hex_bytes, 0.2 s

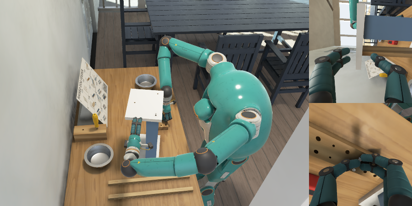R 106 1253 1189, -1 100 1, 59 1 -81, 0, tips 0 -9 129, 12 8 130, -12 5 130. L -44 915 824, 10 0 100, 0 100 0, 49, tips 0 33 145, 12 -33 147, -12 -32 147. Base. Camera 1283, 2 68 73, 100 -4 0

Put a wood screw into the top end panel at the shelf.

8018017D2800800800FFF8008008008008008008008008008008008008008008009D0800800800800800800800800800800800800
